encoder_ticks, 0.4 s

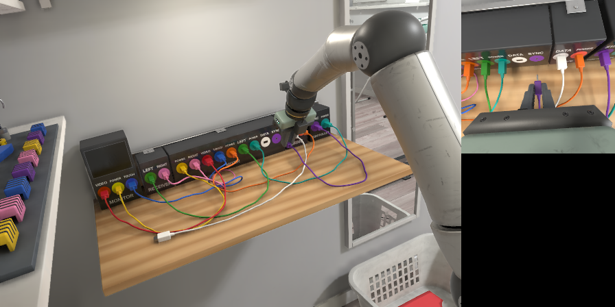R joints 13 26 -17 90 20 36 -20, 632 -266 67, 47 -16 -87, -32 -95 0, 14. Torso joints 459. Base. Camera -17 473 482, 72 -57 -40, -66 -73 -15
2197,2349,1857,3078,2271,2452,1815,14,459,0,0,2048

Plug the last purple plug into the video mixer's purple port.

2196,2355,1856,3072,2272,2451,1818,0,459,0,0,2048
